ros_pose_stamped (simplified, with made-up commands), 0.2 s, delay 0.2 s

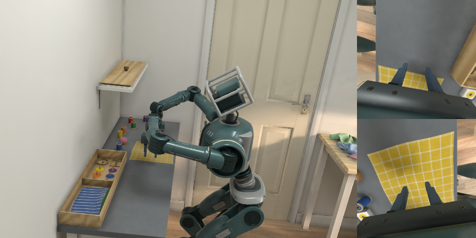R 420 -265 849, 0 0 -100, -100 0 0, 44. L 419 -75 850, 1 0 -100, 100 1 1, 46. Base. Camera 248 1655 1752, 2 -93 -36, -99 -5 9
right_pose: {position: {x: 0.4195, y: -0.2653, z: 0.8486}, orientation: {x: -0.707, y: 0.707, z: 0.000, w: 0.001}}
right_gripper: {position: 0.0441}
left_pose: {position: {x: 0.4185, y: -0.0753, z: 0.8502}, orientation: {x: 0.702, y: 0.712, z: 0.005, w: 0.002}}
left_gripper: {position: 0.0458}
base: {forward: 0.0000, left: 0.0000, turn_left: 0.000}

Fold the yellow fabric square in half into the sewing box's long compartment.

right_pose: {position: {x: 0.4195, y: -0.2651, z: 0.8487}, orientation: {x: -0.707, y: 0.707, z: 0.000, w: 0.000}}
left_pose: {position: {x: 0.4185, y: -0.0752, z: 0.8502}, orientation: {x: 0.702, y: 0.712, z: 0.005, w: 0.003}}
base: {forward: 0.0005, left: -0.0506, turn_left: 0.000}
